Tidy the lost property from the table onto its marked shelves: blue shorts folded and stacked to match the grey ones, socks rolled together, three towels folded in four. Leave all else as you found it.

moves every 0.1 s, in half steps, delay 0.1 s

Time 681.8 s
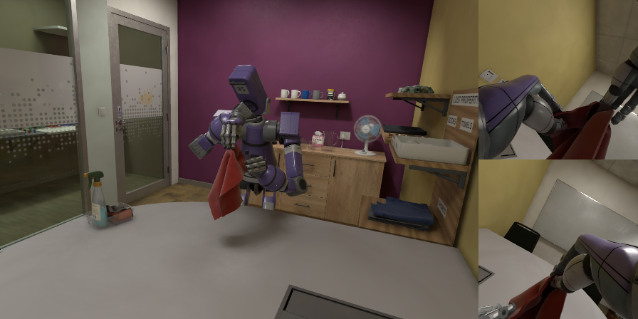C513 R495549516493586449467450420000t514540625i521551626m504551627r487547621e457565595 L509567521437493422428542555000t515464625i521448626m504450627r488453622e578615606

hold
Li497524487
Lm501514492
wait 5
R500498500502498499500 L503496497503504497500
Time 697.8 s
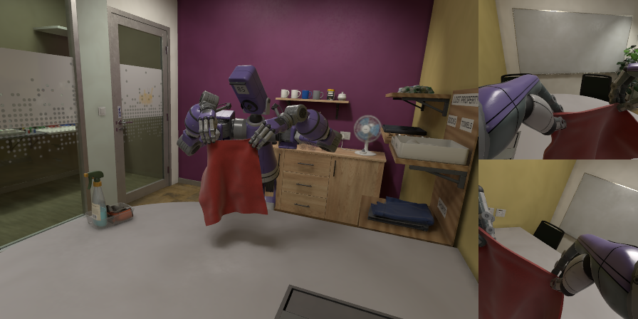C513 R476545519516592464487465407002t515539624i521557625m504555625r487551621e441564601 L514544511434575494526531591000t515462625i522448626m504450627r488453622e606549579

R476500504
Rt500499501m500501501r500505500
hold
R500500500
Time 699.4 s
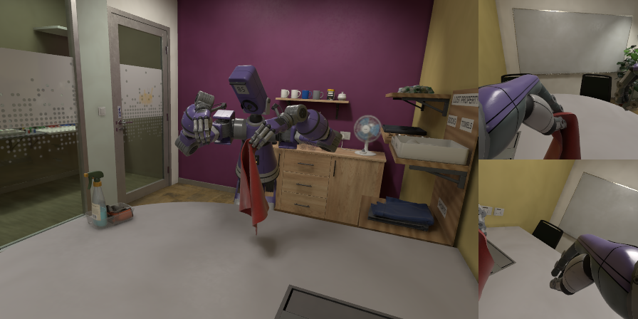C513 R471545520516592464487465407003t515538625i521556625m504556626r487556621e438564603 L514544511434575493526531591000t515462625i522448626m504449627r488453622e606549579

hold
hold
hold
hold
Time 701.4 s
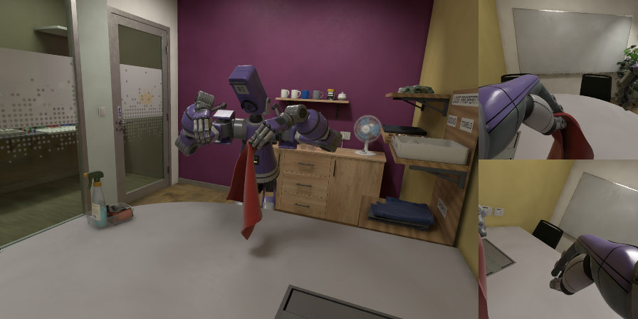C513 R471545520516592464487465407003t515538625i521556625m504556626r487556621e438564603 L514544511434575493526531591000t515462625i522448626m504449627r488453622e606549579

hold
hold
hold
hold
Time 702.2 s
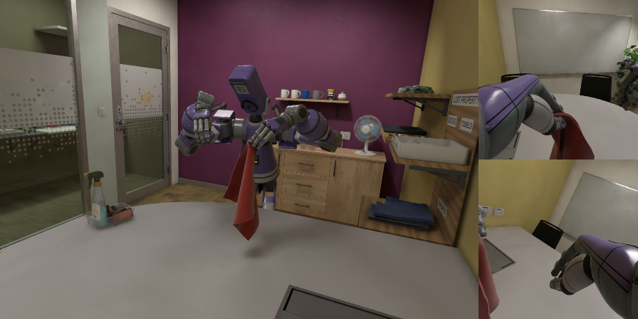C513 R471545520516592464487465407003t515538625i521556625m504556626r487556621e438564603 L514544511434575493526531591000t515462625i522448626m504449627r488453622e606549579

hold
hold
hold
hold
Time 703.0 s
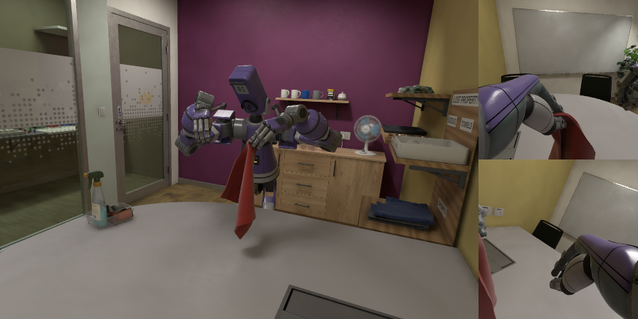C513 R471545520516592464487465407003t515538625i521556625m504556626r487556621e438564603 L514544511434575493526531591000t515462625i522448626m504449627r488453622e606549579

hold
hold
hold
hold
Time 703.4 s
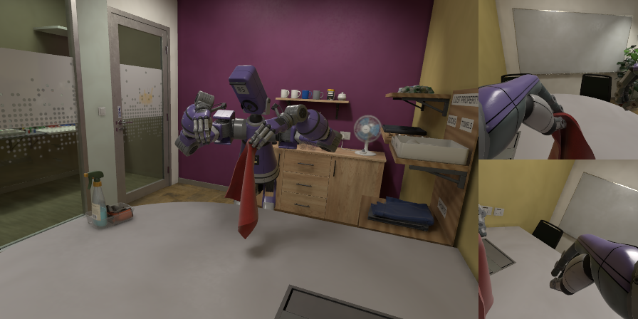C513 R471545520516592464487465407003t515538625i521556625m504556626r487556621e438564603 L514544511434575493526531591000t515462625i522448626m504449627r488453622e606549579

hold
hold
R500516506504498488500t500498500i500501501m500502500r500502500e492510507 L500498500500504500500
R500530511508498474500i500502501m500503500r500503500 L501496502500510500500
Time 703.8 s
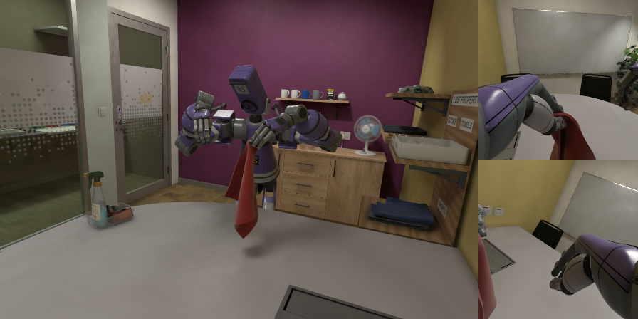C513 R471545520516592464487465407003t515538625i521556625m504556626r487556621e438564603 L514544511434575493526531591000t515462625i522448626m504449627r488453622e606549579

R498536513510498469500t500497499i500502500r500503500 L499496503500512500500
R498536513510498469500t500498500 L500496500500512500500
R500538513508498469500t500497500i500503500m500503500r500503500 L500496500500510500500
R500538513508496469500 L501496502500510500500
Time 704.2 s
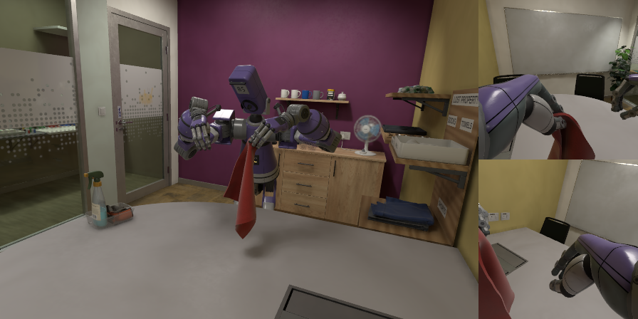C513 R472552523535589470482475405008t515535624i521558625m504559626r487559621e437571606 L514543512434575498533531589000t515462625i522448626m504449627r488453622e605549579

R500536513508496469500t500497500i500504500m500504500r500503500 L501494502500510500500
R498538513510498469500i500502500m500502500 L501494502500512500500
R500538513510498469500t500497500i500503500m500503500r500503500 L500496500500512500500
R501538515508498469500r500502500 L500496500500510500500
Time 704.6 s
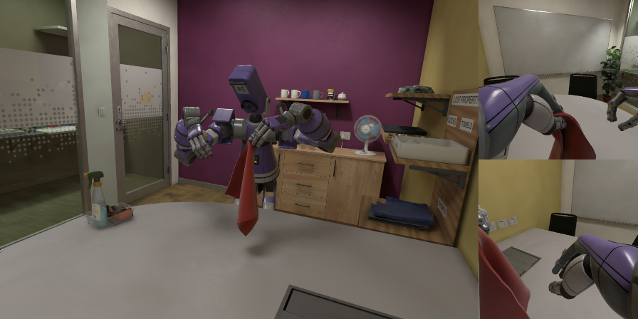C513 R473559526555580476479485403015t515532624i521562625m504562626r487563621e436580610 L515542512434575503540531586000t515462624i522448626m504449627r488453622e603549578

R501538515508498469500t500496500i500503500m500503500r500503500 L500496500500510500500
R500538513509498471500t500498500 L501496502500510500500
R502538512511496471500t500496500i500503500m500503500r500503500 L501496502500510500500
R502538512510496469500t500498500 L500496500500512500500
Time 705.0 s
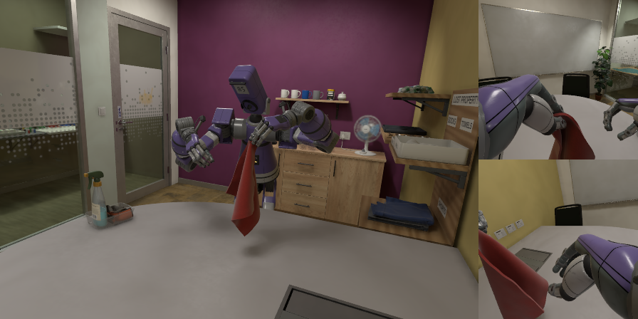C513 R473567529572567481479496402021t515528624i521565625m504565626r487566621e437589615 L515541513434575509546531583000t515461624i522448626m504449627r488453622e601549577

R501540515510498469500t500496500i500503500m500503500r500503500 L500496500500512500500
R501542515508498469500t500498500 L500496500500510500500
R501540515508498469500t500497500i500503500m500503500r500503500 L501494502500510500500
R503540514508498469500 L501494502500512500500
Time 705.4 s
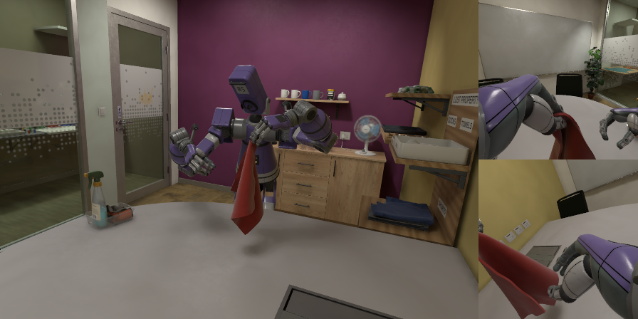C513 R474575532586550487481507402028t515525624i521568625m504568626r487569621e439598621 L515540513435575514553531579000t515461624i522448626m504449627r488453622e599549576

R502538512509498471500t500496500i500503500m500503500r500503500 L501496502500510500500
R502540512509496471500t500498500 L500496500500510500500
R503540514510496469500t500496500i500504500m500503500r500504500 L500496500500510500500
R503538514509498471500 L499496503500510500500
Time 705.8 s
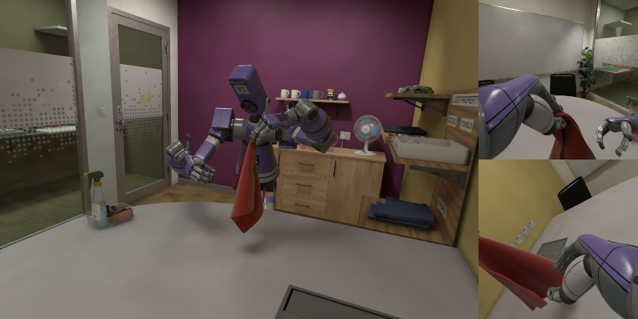C513 R475582535595530491486517402034t515522624i521571625m504572626r487572621e442605626 L515539513436575519559531575000t515461624i522448626m504449627r488453622e596549575

R501524508505500483500i500502500 L501496502500506500500
R501510504502500493500
hold
hold
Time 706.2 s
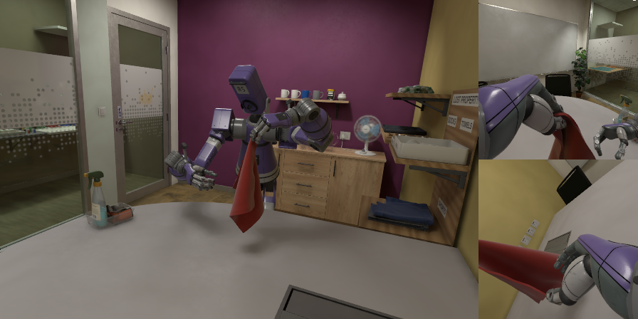C513 R476587537598517493489522403039t514520624i521574625m504574626r487575621e445609629 L515539514437575522562531572000t515461624i522448626m504449627r488453622e594548575

hold
hold
hold
hold
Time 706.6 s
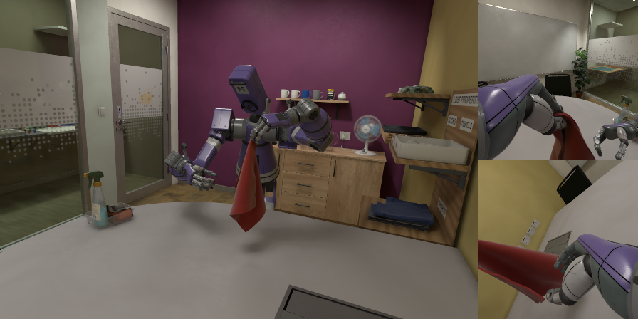C513 R476587537598517493489522403039t514519624i521574625m504574626r487575621e445609629 L515539514437575522562531572000t515461624i522448626m504449627r488453622e594548575

hold
hold
hold
hold
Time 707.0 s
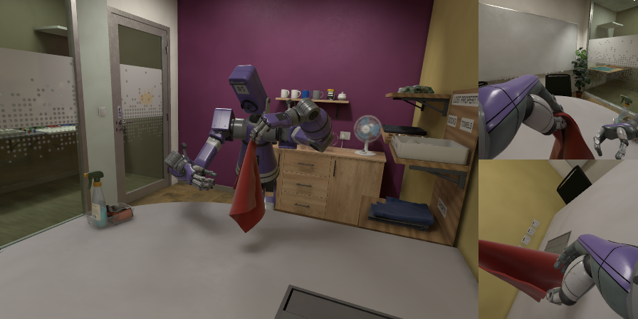C513 R476587537598517493489522403039t514519624i521574625m504574626r487575621e445609629 L515539514437575522562531572000t515461624i522448626m504449627r488453622e594548575

hold
hold
hold
hold
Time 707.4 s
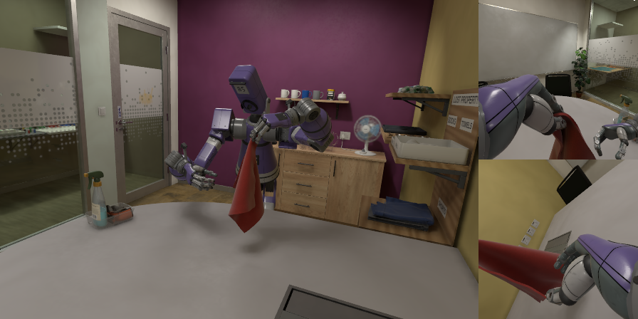C513 R476587537598517493489522403039t514519624i521574625m504574626r487575621e445609629 L515539514437575522562531572000t515461624i522448626m504449627r488453622e594548575

hold
hold
hold
hold
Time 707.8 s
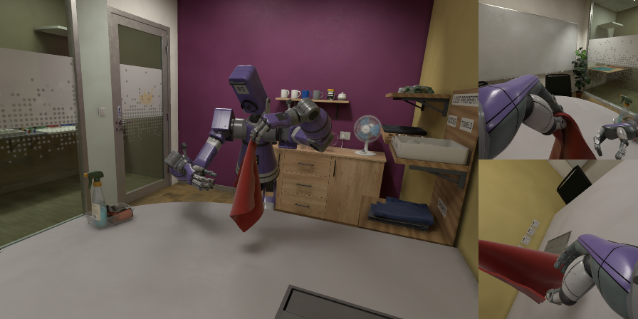C513 R476587537598517493489522403039t514519624i521574625m504574626r487575621e445609629 L515539514437575522562531572000t515461624i522448626m504449627r488453622e594548575

hold
hold
hold
hold
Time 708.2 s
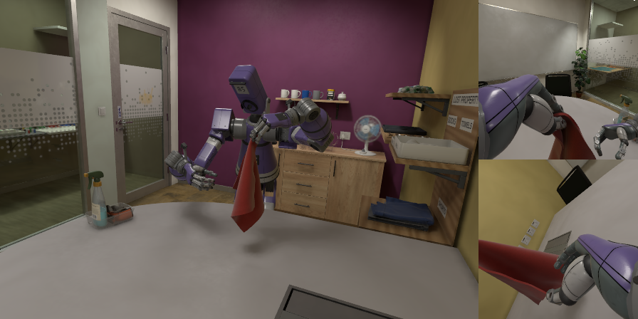C513 R476587537598517493489522403039t514519624i521574625m504574626r487575621e445609629 L515539514437575522562531572000t515461624i522448626m504449627r488453622e594548575

R528508496
R557516495
R570518494
R566518494
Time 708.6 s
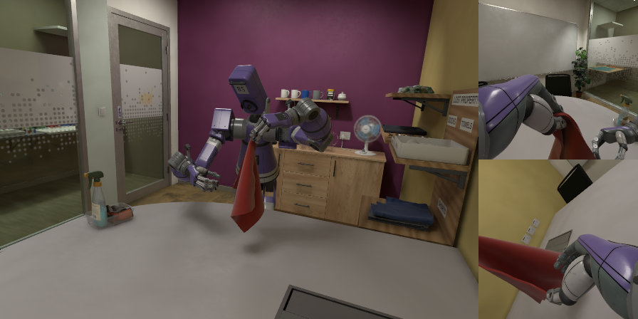C513 R482589536598517493489522403039t514519624i521574625m504574626r487575621e448611629 L515539514437575522562531572000t515461624i522448626m504449627r488453622e594548575

R556514495
R545510497
R542508498
R542508498t501501500i500499500m500499500r500499500e506502500
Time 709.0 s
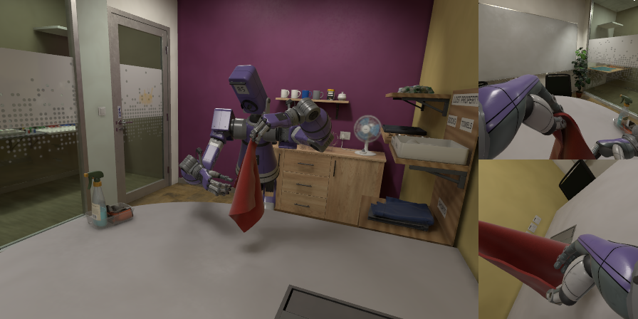C513 R494592535598517493489522403039t514519624i521574625m504574626r487575621e454613629 L515539514437575522562531572000t515461624i522448626m504449627r488453622e594548575

R544506497e494498502
R540506499e490496501
R525504500e496498499
R508502499
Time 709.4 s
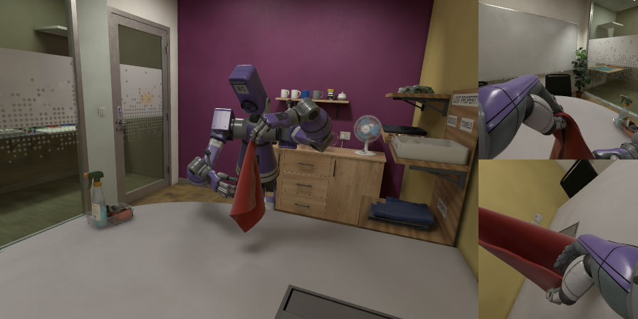C513 R503593534598517493489523403038t515520624i521573625m504573626r487574621e454613629 L515539514437575522562531572000t515461624i522448626m504449627r488453622e594548575

hold
hold
hold
hold
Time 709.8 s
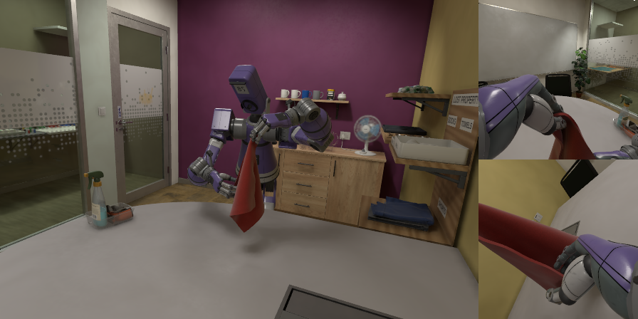C513 R504593534598517493489522403037t515520624i521573625m504573626r487574621e454613629 L515539514437575522562531572000t515461624i522448626m504449627r488453622e594548575

hold
hold
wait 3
Rt500504500i500496500m500496500r500496500
R502498499t500507499i500496499m500497499r500493500
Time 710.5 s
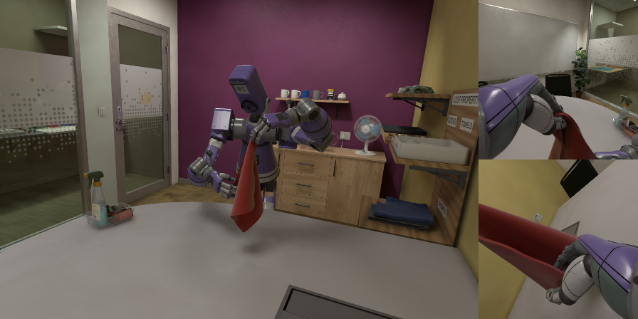C513 R504593534598517493489522403037t515520624i521573625m504573626r487574621e454614629 L515539514437575522562531572000t515461624i522448626m504449627r488453622e594548575

R502496499t500502500i500498500m500497500r500499500
Rt500504500i500495500m500495500r500496500
R500498500i500497500r500496500
Rt500504500i500495500m500494500
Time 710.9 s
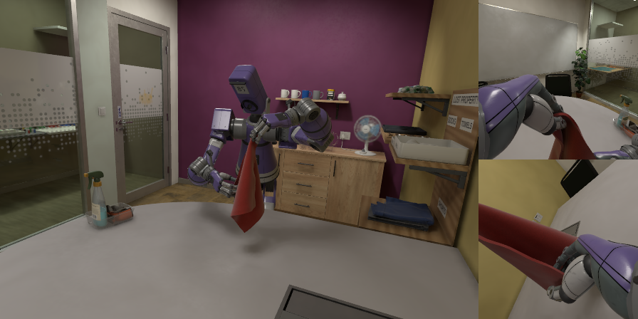C513 R504593534598517493489522403027t515526624i521568625m504567626r487569621e454613629 L515539514437575522562531572000t515461624i522448626m504449627r488453622e594548575

Rt500504500i500495500m500494500r500495500
Rt500504500m500494500r500495500
Rt500504500i500495500m500494500r500495500
Rt499504500i500495500m500494500r500495500
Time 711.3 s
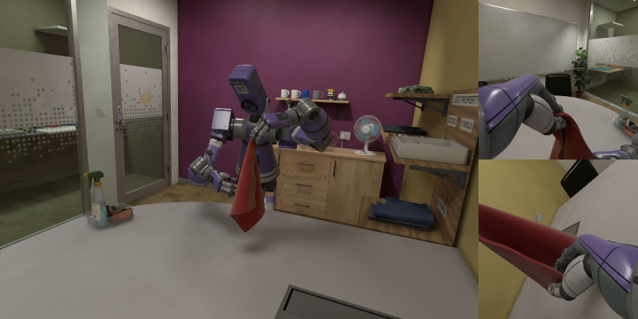C513 R504593534598517493489522403016t516530624i521562625m504560626r487562622e454613629 L515539514437575522562531572000t515461624i522448626m504449627r488453622e594548575

Rt499504500i500495500m500494500r500495500
Rt500504500i500495500m500494500r500495500
Rt500504500i500495500m500494499r500495500
Rt500504500i500495500m500494499r500495500
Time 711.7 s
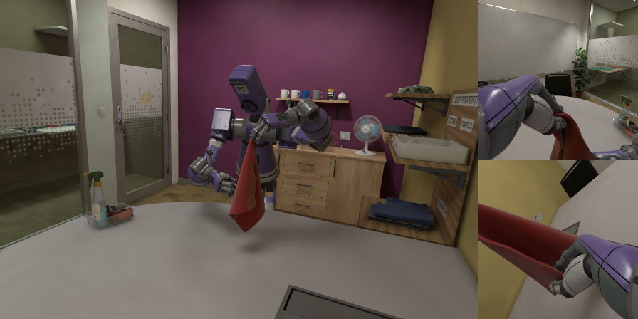C513 R504593534598517493489522403004t515535624i521556626m504553626r487556622e454613629 L515539514437575522562531572000t515461624i522448626m504449627r488453622e594548575

Rt500504500i500494500m500495500r500495500
Rt500506500i500494499r500495500
Rt500507499i500493498r500495500
Rt501508498m501496498
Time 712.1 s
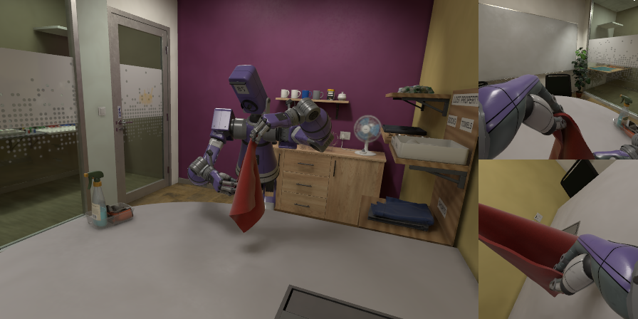C513 R504593534598517493489522403000t515536626i522552626m503549627r487550622e454613629 L515539514437575522562531572000t515461624i522448626m504449627r488453622e594548575

Rt503524491i498486495m501492496
Rt505537482i497478490m502488493
Rt506543476i496474487m502486492
Ri497475487
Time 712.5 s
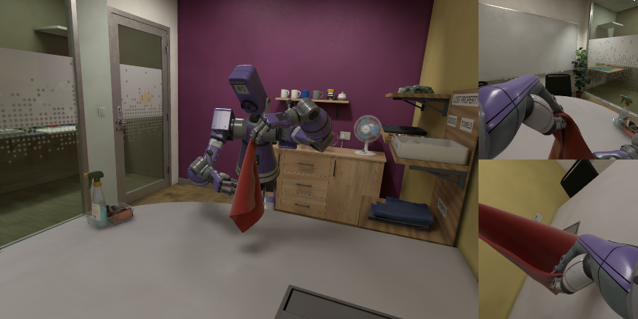C513 R504593534598517493489522403000t514537625i521550626m502547626r487547622e454613629 L515539514437575522562531572000t515461624i522448626m504449627r488453622e594548575

hold
Rt507542476
hold
Rm502487492
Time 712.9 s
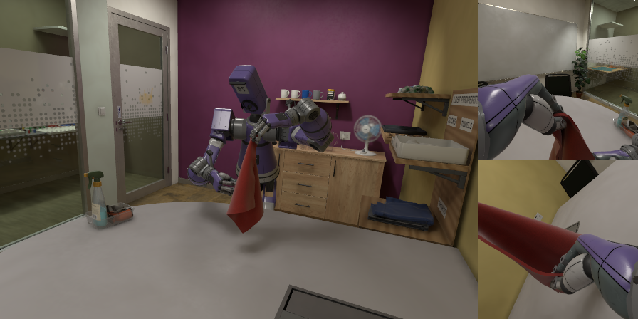C513 R504593534598517493489522403000t514538625i521549625m503547626r487547622e454613629 L515539514437575522562531572000t515461624i522448626m504449627r488453622e594548575

hold
hold
hold
hold
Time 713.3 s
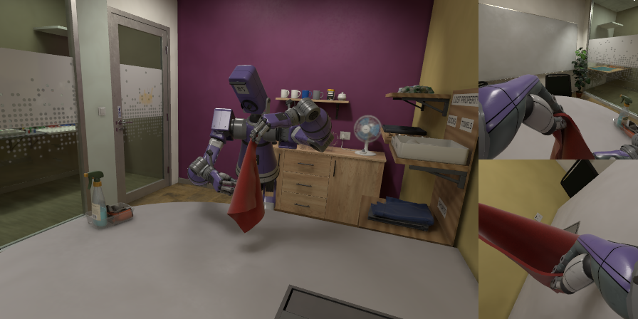C513 R504593534598517493489522403000t514538625i522549625m504548626r487547622e454613629 L515539514437575522562531572000t515461624i522448626m504449627r488453622e594548575

R489498500498498507500 L502502499501498497500
R478494499496498512500 L506502498501496496500
R472490499493498515500 L508502497501494496500
R470486500493498517500 L508502497501494496500
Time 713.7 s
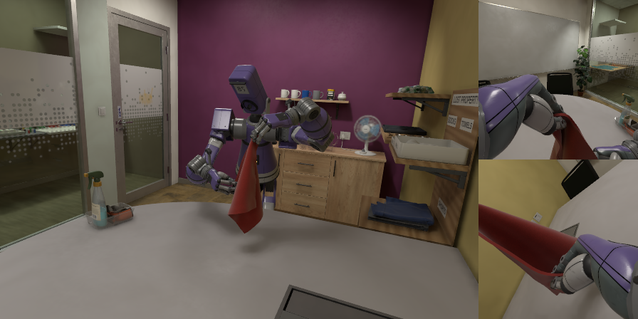C513 R501592534597522493489520403000t514538625i522549625m504548626r487547622e452612629 L516539513438576521561530573000t515461624i522448626m504449627r488453622e594547575

R464484500492498520500 L509504497501492496500
R461482499492496520500 L509504497501492496500
R457474498491496522500 L509504497501490496500
R452470496491496522500 L509504497502490495500
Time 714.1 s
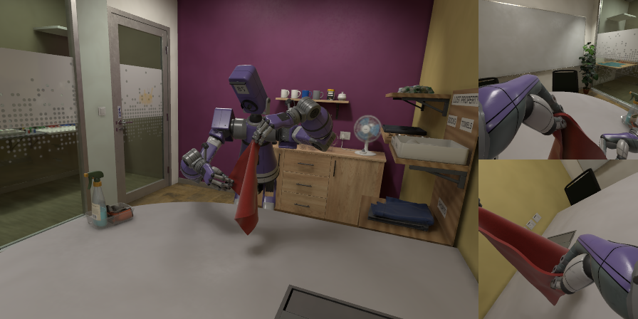C513 R493589534593536494489513401000t514538625i522550625m504548626r487547622e446608627 L518540512440578517558528577000t515461624i522448626m504449627r488453622e596547576

R451464494491498522500 L512504498502490495500e515492505
R451458492492498524500 L512504498500490494500e514488504
R450450490490496525500 L511502496500490494500e513492506
R451446488490496525500 L511502496500490494500e510494505
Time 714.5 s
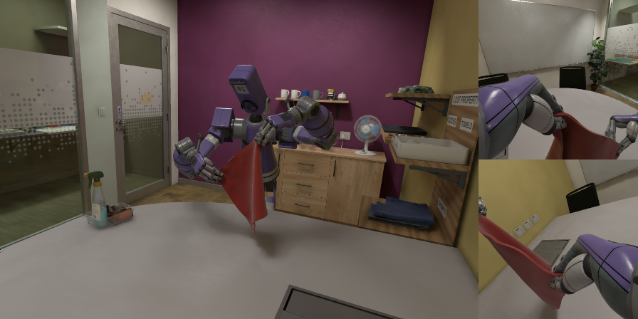C513 R482581533586551493489504401000t514538625i522550625m504548626r487547622e439600623 L520541512442580513553525581000t515461624i522448626m504449627r488453622e599546577

R455442486490496525500 L511504496502490493500e508494504
R459438485490496525500 L511504496502490495500e511496507
R466436482490496525500 L511504496502490495500
R470434481490498525500 L511504496500490494500
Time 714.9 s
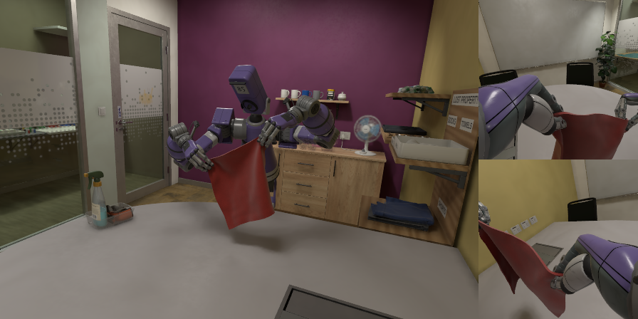C513 R472569530575565491492495400000t514538625i522550625m504548626r487547622e433589618 L522542510444582510547522585000t515461624i522448626m504449627r488453622e601544578

R476436481492498524500 L512504498500490494500
R483438481492498524500 L512504498501490496500
R489442481491498522500 L509504497502492495500
R493448481490498520500 L509504497502492493500
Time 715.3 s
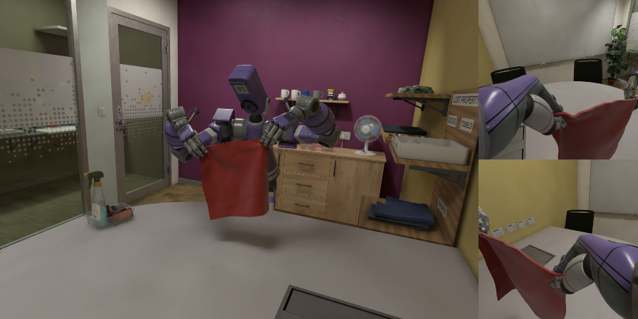C513 R467556526563577488496488401000t514539625i522550625m504548626r487547622e432575611 L525543510447584506542520589000t515461624i522448626m504449627r488453622e603543578

R496454482492498520500 L508502497501492496500
R499458485491498518500 L508502497501492496500
R502462487491498518500 L508502497501494496500
R502468489495498515500 L506502498501494496500
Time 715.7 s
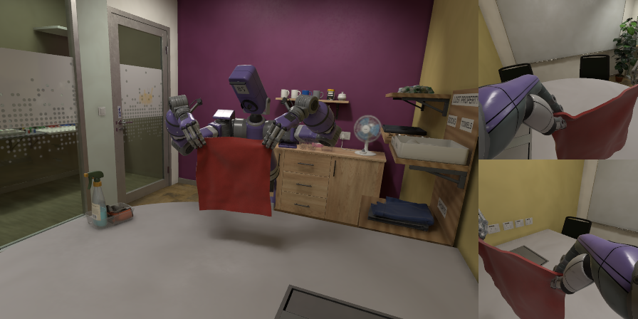C513 R466547522552584484500481402000t514539625i522550626m504548626r487547622e433565606 L527543509450586504537518591000t515461624i522448626m504449627r488453622e604542579

R500482494496500508500 L504502499
hold
hold
hold
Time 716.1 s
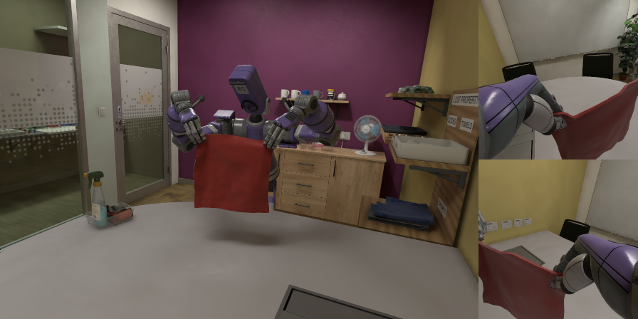C513 R466544521547586482501479402000t514539625i522550626m504548626r487547622e435560605 L527544509451587503535517592000t515461624i522448626m504449627r488453622e604542579

hold
hold
R499506498 L500506500
R499518498e504518494 L499518498e493534492
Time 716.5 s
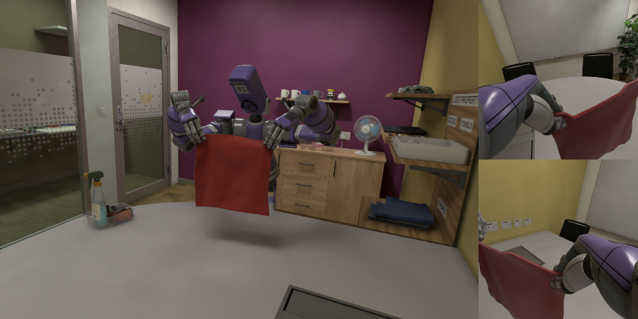C513 R466544521547586482501479402000t514539625i522550626m504548626r487547622e435561605 L527544509451587503535517592000t515461624i522448626m504449627r488453622e604542579

R499534498502498499500e506538492 L501534497e486564486
R499548498e505550490 L501550497502500499500e484578484
R500552500e504556492 L500552500e487578488
R500546500e502552495 L500546500e490566489
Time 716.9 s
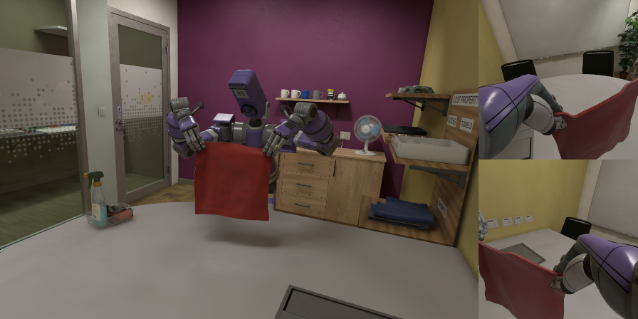C513 R466552520548586483502480402000t514539625i522550626m504548626r487547622e435568604 L527552508451587503535517592000t515461624i522448626m504449627r488453622e602553577

R500542500e500546494 L500542500e490560491
R500536500e500544494 L500538500e490556491
R498540501e500546494 L500542500e490558491
R498544501e502548493 L500542500e490560491
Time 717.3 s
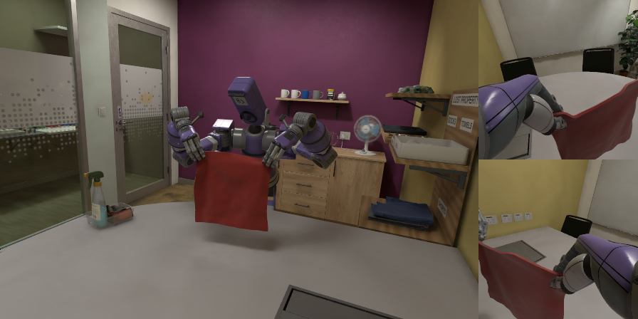C513 R466562520548586483502480402000t514539625i522550626m504548626r487547622e436579602 L527562508451587503535517592000t515461624i522448626m504449627r488453622e600567575

R500540500e502546493 L500540500e491558493
R501538502e500546494 L501538502e490556491
R501534502e499542492 L501534502e488556489
R501524502e501534491 L501524502e483548489
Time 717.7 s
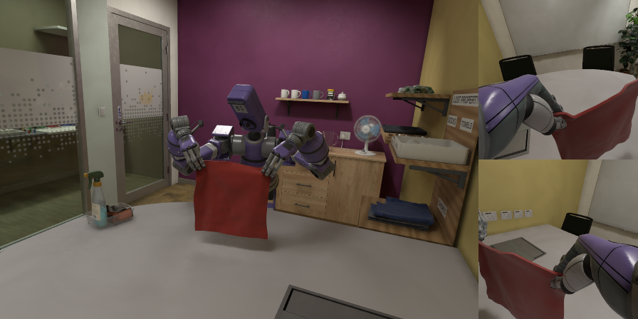C513 R466571520548586483502480402000t514539625i522550626m504548626r487547622e436589601 L527570508451587503535517592000t515461624i522448626m504449627r488453622e598580573

R501508502498500501500e504516492 Le485528493
hold
hold
R500502500 L500502500500500500500
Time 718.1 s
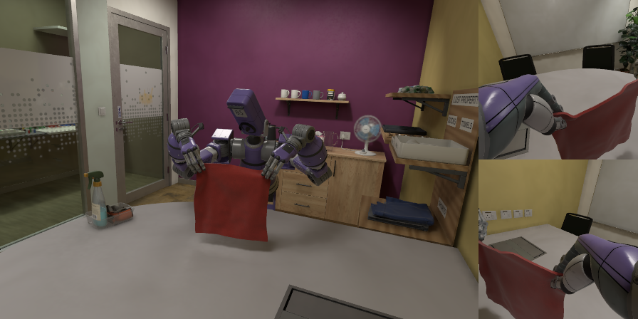C513 R466572521547586482502479402000t514539625i522550626m504548626r487547622e436594600 L527572509451587503535517592000t515461624i522448626m504449627r488453622e595586571

hold
hold
hold
hold
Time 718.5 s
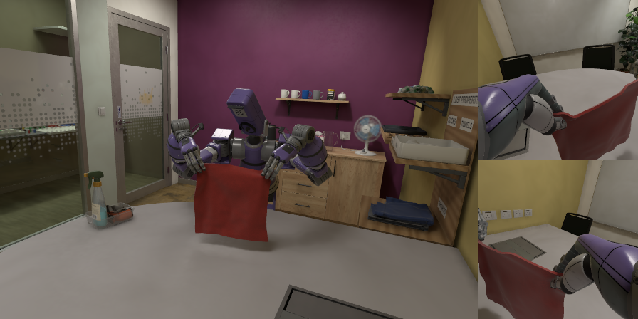C513 R466572521547586482502479402000t514539625i522550626m504548626r487547622e436594600 L527572509451587503535517592000t515461624i522448626m504449627r488453622e595586571

hold
hold
hold
hold
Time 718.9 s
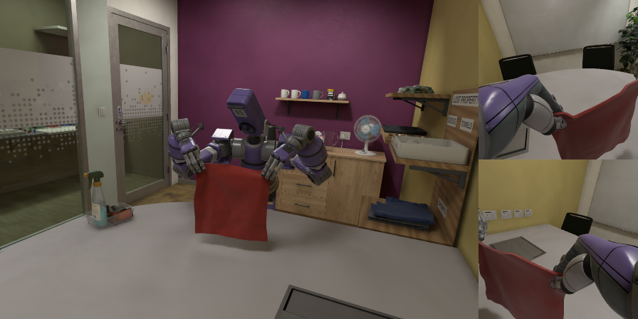C513 R466572521547586482502479402000t514539625i522550626m504548626r487547622e436594600 L527572509451587503535517592000t515461624i522448626m504449627r488453622e595586571

hold
hold
R497502499 L499502498
R497512492501502504500 L499514492499500498500
R495526485500502506500 L499526485
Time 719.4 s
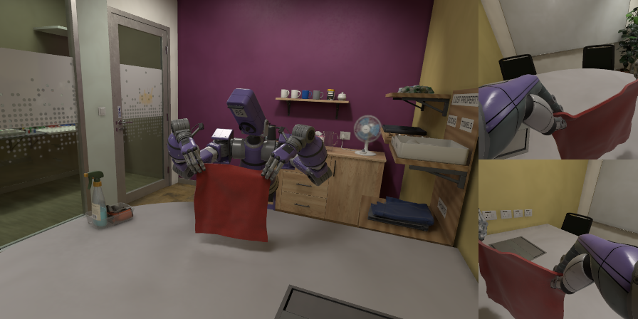C513 R466573521547586482502479402000t514539625i522550626m504548626r487547622e436594600 L527572508451587503535517592000t515461624i522448626m504449627r488453622e595586571

R495532480501502508500 L500532481499500498500
R495532480501502508500 L499532479497500497500
R495532480499502509500 L499532479
R495530487498500507500 L499530485499500496500
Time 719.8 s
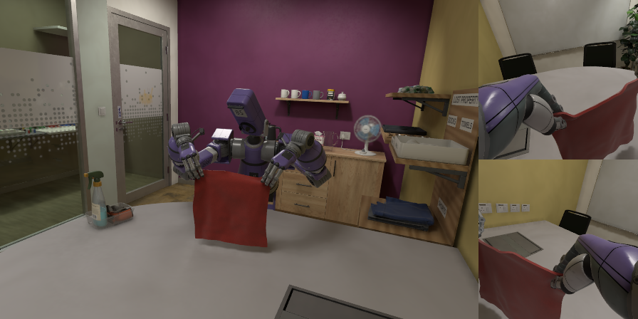C513 R465579517542589482501480402000t514539625i522550626m504548626r487547622e437595600 L527579505452588502536518592000t515461624i522448626m504449627r488453622e594589571

R499524509499500504500 L502526506
R502520531 L508522529
R506516542 L511516543
R507516544 L512516545
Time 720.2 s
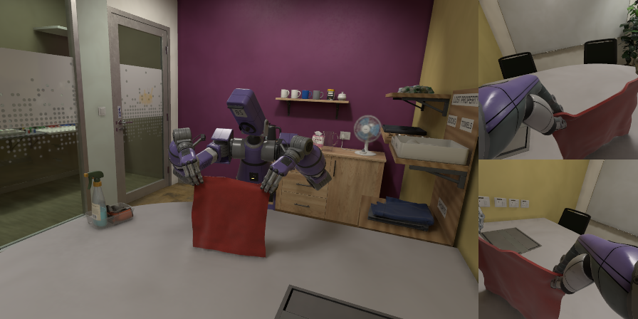C513 R465584518539590481502479402000t514539625i522550626m504548626r487547622e436600602 L527584506454589501536518592000t515461624i522448626m504449627r488453622e596593573

R505518545 L511518543
R507518544 L510518541
R505518545 L509518543
R505518545502500499500 L510518545
